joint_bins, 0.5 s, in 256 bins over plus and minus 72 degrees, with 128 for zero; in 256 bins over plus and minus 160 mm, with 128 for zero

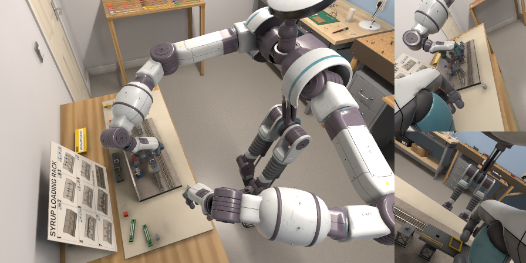R joints 95 10 -99 63 115 -105 -129, 665 29 974, -2 -4 -100, -100 -7 2, 14, tips 25 34 133, 27 80 136, 9 56 80. L joints 39 79 -25 112 106 -66 -43, 541 400 1082, 0 0 -100, -42 91 0, 51, tips 22 -22 153, 30 -93 155, 6 -94 155. Torso joints 543. Base. Camera 686 809 1958, -21 -64 -74, -95 31 -1

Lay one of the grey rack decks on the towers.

127 127 127 127 126 129 128 0 128 128 128 128 128 128 128 128 128 128 128 128 128 128 128 128 109 128 128 128 128 128 128 128 128 128 128 128 128 128
